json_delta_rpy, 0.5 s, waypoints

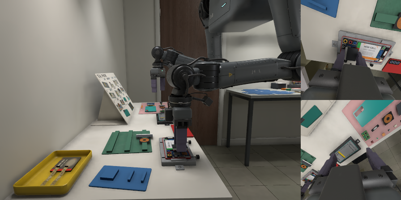R 329 -250 163, 0 0 -100, -50 -87 0, 94. L 290 266 46, 0 0 -100, 0 -100 0, 37. Base. Camera 377 775 273, 0 -99 -17, -100 0 -3

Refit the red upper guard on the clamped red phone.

{"right": {"position": {"x": 0.0, "y": -0.2, "z": 0.0}}, "left": {"position": {"x": -0.1, "y": 0.0, "z": -1.8}, "rotation": {"roll": -0.2, "pitch": 0.2, "yaw": -0.4}, "grip": 0.36}}
